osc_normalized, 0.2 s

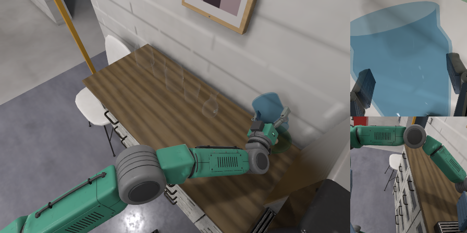R 322 -162 352, 4 98 -21, 100 -3 6, 116. L 861 216 154, 92 40 -2, -28 62 -73, 87. Base. Camera 371 100 698, 30 46 -84, 82 -57 -1

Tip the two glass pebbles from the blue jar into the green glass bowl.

[0.000, 0.000, 0.000, 0.000, 0.000, 0.000, -1.00, -0.071, 0.003, 0.025, -0.047, -0.013, 0.007, -0.34, 0.000, 0.000, 0.000]
